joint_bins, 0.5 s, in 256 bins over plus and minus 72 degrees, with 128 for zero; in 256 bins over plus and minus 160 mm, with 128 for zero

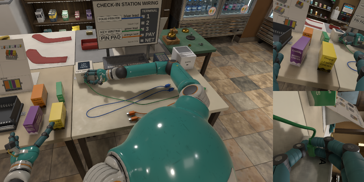R joints 89 60 -64 98 27 -18 53, 693 -38 59, 71 66 -26, 16 20 97, 5, tips 0 -24 150, 12 -4 136, -12 -1 140. L joints -8 53 46 141 -90 32 -92, 433 331 139, 87 -48 -11, -45 -87 21, 126, tips 0 75 145, 12 -74 147, -12 -74 147. Torso joints 371. Base. Camera -123 312 721, 53 -51 -67, -68 -74 3

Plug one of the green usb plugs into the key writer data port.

129 129 126 126 131 133 124 0 128 128 128 128 123 128 128 122 126 128 128 128 128 128 128 128 255 128 128 128 128 128 128 128 128 128 128 128 128 128
